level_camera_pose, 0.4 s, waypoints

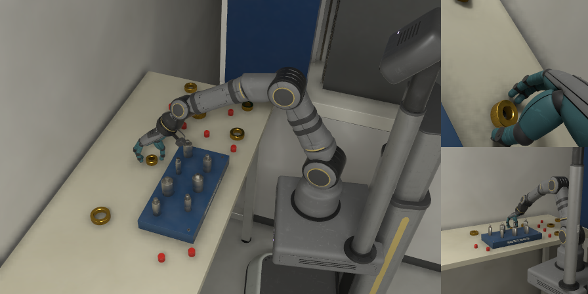R -188 1098 1095, 0 100 0, -100 0 -4, 48, tips 12 9 104, 20 70 105, 5 70 105. Base. Camera 1118, 2 69 72, 100 -2 0
R453775524500600500400500496048t500500500i500500500m500500500 B500500500

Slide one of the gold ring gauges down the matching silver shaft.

R453776524500600500400500496039t500507500i500495500m500495500
